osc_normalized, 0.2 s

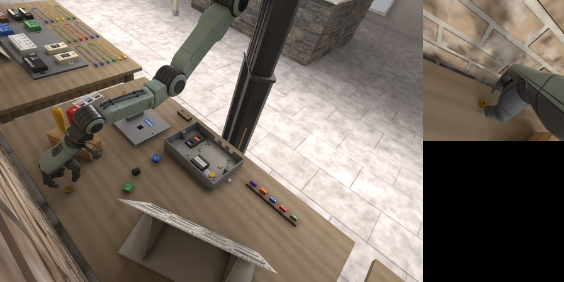R 608 573 61, 0 -1 -100, 87 50 0, 22, tips 19 28 149, 20 84 150, 8 53 89, -13 48 80. Base. Camera 245 1071 835, -14 -69 -71, -99 3 17

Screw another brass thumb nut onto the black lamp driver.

[-0.004, 0.004, -0.059, 0.000, 0.000, 0.000, 0.62, 0.000, 0.000, 0.000, 0.000, 0.000, 0.000, 0.000, 0.000, 0.000, 0.000, 0.000, 0.000, 0.000, 0.000, 0.000]
